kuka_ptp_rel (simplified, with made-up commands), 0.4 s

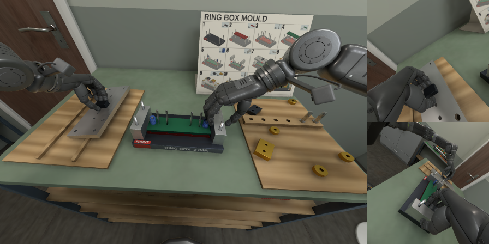R joints 130 57 -98 108 132 -61 -40, 476 -137 68, 3 13 -99, 8 99 13, 32, tips 16 24 124, 21 72 125, 5 70 124, -13 70 121, -28 68 109. L joints 123 61 -93 105 80 -59 44, 606 245 47, 8 -18 -98, -99 13 -10, 32, tips 15 -24 124, 21 -70 125, 4 -70 125, -12 -71 122, -27 -73 109. Torso joints 112. Base. Head -4 30. Camera 227 -7 336, 68 -7 -73, -7 -100 2

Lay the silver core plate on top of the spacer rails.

R: PTP_REL {A1 3.81, A2 -1.84, A3 1.80, A4 -3.63, A5 3.05, A6 -4.55, A7 1.64}
R: GRIP(31.7)
R: SET_index({index_x -0.8, index_y -1.0, index_z -0.4})
R: SET_ring({ring_x -0.1, ring_y 1.7, ring_z -0.8})
R: SET_little({little_x -0.1, little_y 5.3, little_z 0.0})
L: PTP_REL {A1 -0.49, A2 -0.06, A3 -0.26, A4 -0.09, A5 -0.26, A6 0.42, A7 0.06}
L: GRIP(32.0)
SET_torso({t1 2.4})
